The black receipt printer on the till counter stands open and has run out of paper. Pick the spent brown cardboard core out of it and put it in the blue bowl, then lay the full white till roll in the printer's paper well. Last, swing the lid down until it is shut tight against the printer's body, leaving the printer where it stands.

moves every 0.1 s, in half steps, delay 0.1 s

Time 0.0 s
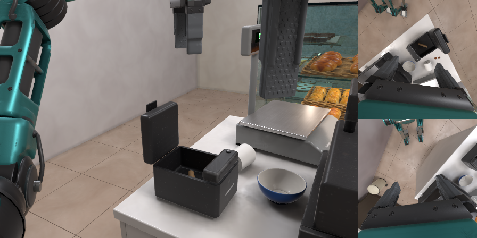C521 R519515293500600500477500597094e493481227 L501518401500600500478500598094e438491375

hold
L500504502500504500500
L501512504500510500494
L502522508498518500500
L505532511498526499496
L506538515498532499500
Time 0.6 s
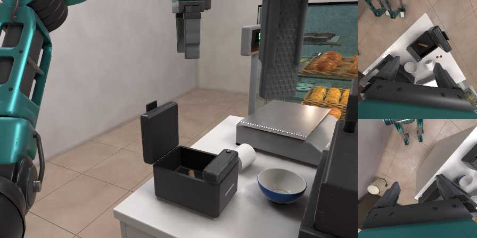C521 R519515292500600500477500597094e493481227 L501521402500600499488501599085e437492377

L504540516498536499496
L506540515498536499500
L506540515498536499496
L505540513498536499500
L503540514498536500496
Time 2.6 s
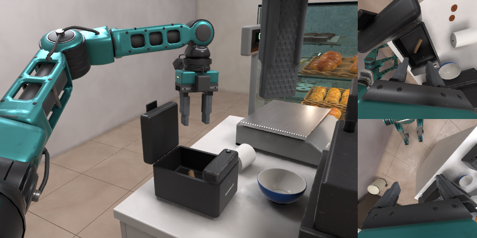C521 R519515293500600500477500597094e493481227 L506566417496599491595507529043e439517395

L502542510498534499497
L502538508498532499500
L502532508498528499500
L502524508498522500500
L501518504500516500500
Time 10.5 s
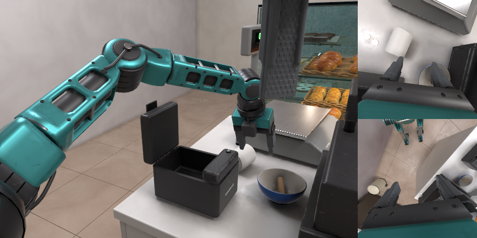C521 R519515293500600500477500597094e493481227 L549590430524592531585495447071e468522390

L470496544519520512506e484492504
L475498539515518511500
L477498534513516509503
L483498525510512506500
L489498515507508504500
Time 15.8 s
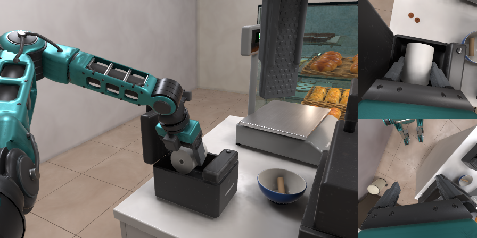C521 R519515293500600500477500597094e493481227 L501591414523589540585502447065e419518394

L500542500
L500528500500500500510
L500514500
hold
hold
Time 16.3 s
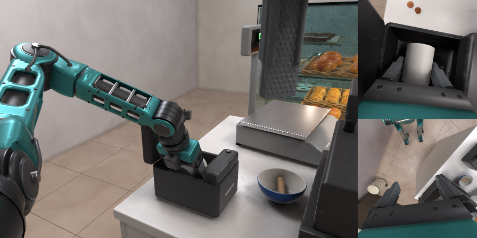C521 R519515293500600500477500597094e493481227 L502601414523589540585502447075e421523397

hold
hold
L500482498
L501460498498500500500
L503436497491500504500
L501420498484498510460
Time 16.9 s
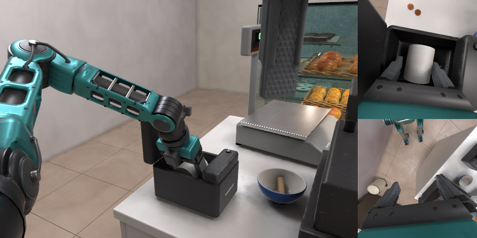C521 R519515293500600500477500597094e493481227 L502597414523589540585502447075e420521396

L498416499477498514460
L495418497471500517460
L495418497467500518462
L495418495467500518500e535472491
L495410497471500517500e539460484
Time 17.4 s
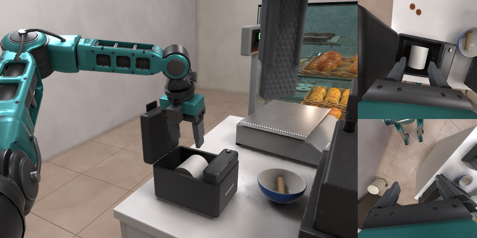C521 R519515293500600500477500597094e493481227 L501574414510598518585501447054e422516394

L492402500477500514500e537458481
L480404509485500508500
L466414521495500503500
L446442534
L430474544
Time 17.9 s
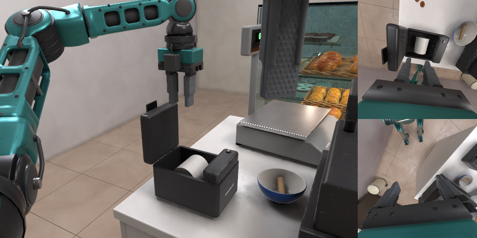C521 R519515293500600500477500597094e493481227 L496549415500600500585500447034e428507390

L425498549
L431512546e457528508
L452532532
L474546519
L490546509
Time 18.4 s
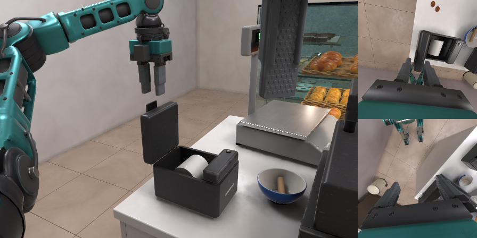C521 R519515292500600500477500597094e493481227 L479548426501600500585499447034e417514392

L500534500
L516516488
L530502480
L543500473
L550502469
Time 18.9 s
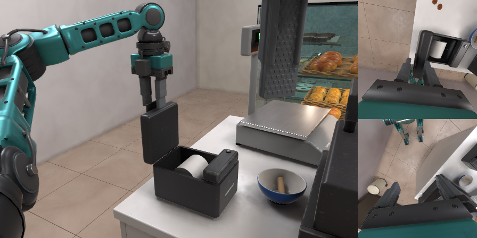C521 R519515293500600500477500597094e493481226 L481556425500600500585500447034e416518393

L552508467
L552514467e534480496
L550520467e534482496
L548524470e532486496
L544530471
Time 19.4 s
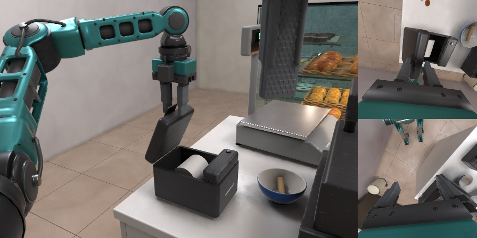C521 R519515292500600500477500597094e493481227 L494558416500600501585501447034e426513393

L543534473
L538536476
L530534480
L527534483
L525534484
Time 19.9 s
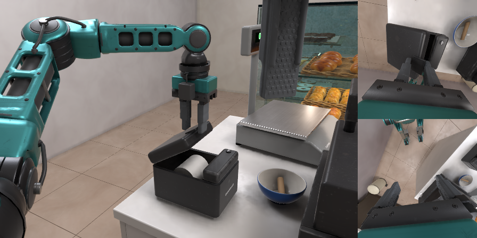C521 R519515293500600500477500597094e493481227 L505568409500600500585500447034e434512393

L523532484
L523530486
L523528486
L525524484
L521522487
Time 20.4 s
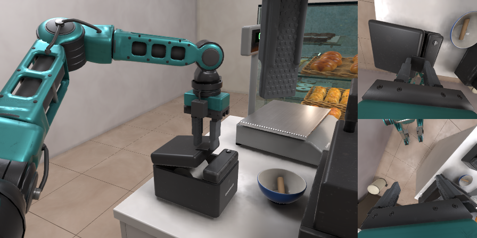C521 R519515293500600500477500597094e493481227 L512576405500600500585500447034e440512393

L514522490
L507522494
L503522497
L502526500
L500528500
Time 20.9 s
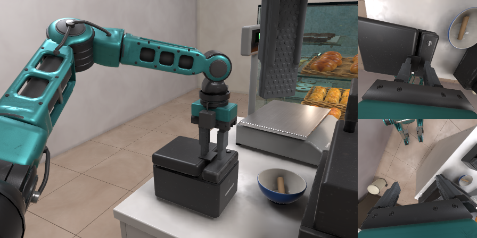C521 R519515292500600500477500597094e493481227 L516582403500600501585500447034e445512392

hold
hold
L500512500e496500499
L498490499496500499509e493494498
L495458495
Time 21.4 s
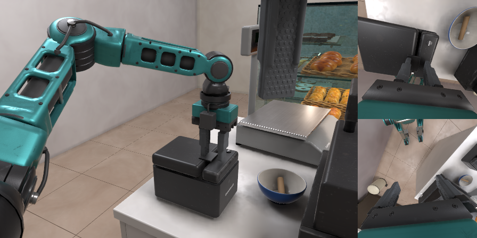C521 R519515292500600500478500597094e493481227 L516582403499600501585501447034e445512392

L489424488499500496536
L476412477
L468414471500500500540
L471426474500500502535
L476440477500500502534e478476485
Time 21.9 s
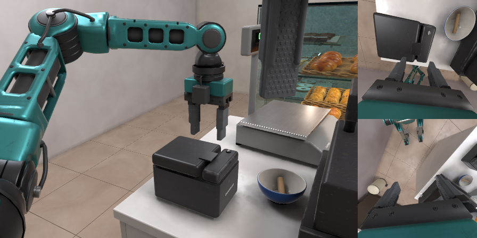C521 R519515293500600500477500597094e493481227 L511564398501600500585500447061e438507390

L481456482e483482488
L487472489e488490493
L495486495
hold
hold
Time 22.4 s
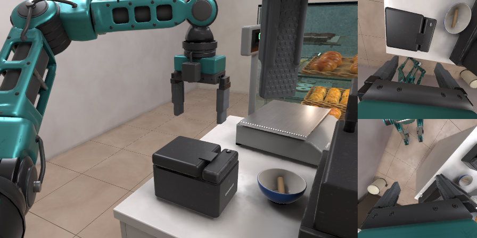C521 R519515293500600500477500597094e493481227 L507553394500600500585500447094e434503387

hold
hold
hold
hold
hold
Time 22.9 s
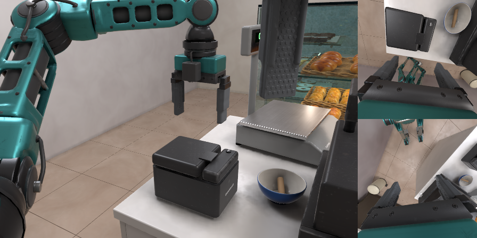C521 R519515293500600500477500597094e493481227 L507553394500600500585500447094e434503387

hold
hold
hold
hold
hold
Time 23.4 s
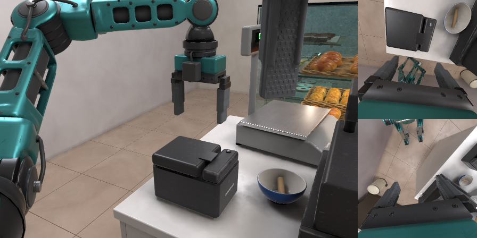C521 R519515293500600500477500597094e493481227 L507553394500600500585500447094e434503387

done
